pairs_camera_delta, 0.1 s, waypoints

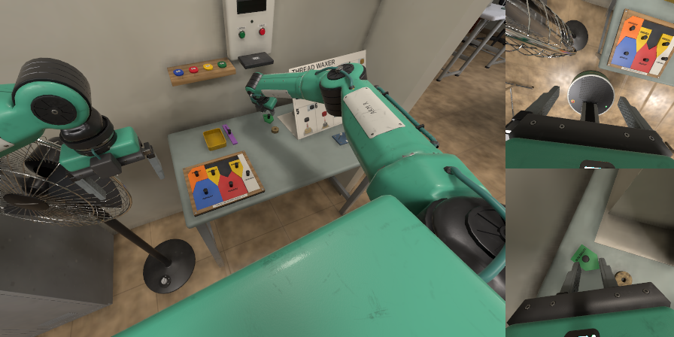R 77 -275 960, 29 21 93, 81 47 -36, 34. L -261 30 429, 0 62 79, 90 -34 27, 110. Camera 654, 0 -62 -79

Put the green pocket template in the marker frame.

R: position x=+8 y=-10 z=+21 rotation rx=+2.6 ry=+0.2 rz=-1.9 | L: rotation rx=+0.1 ry=+0.0 rz=+0.0
